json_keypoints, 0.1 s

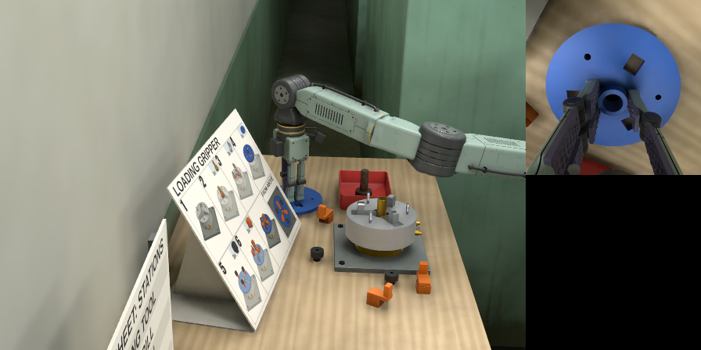R 847 135 892, 0 1 -100, 74 -67 -1, 30. Base. Camera 289 1679 1656, 34 -85 -40, -93 -38 0
{"arm": {"points": [847.9, 134.4, 1011.7, 828.6, 152.3, 891.9, 866.1, 118.7, 891.4]}, "base": [0.0, 0.0, 0.000]}

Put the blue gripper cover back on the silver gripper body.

{"arm": {"points": [843.7, 135.9, 1049.6, 828.0, 150.6, 929.8, 858.1, 123.6, 929.4]}, "base": [0.1, 0.0, 0.000]}
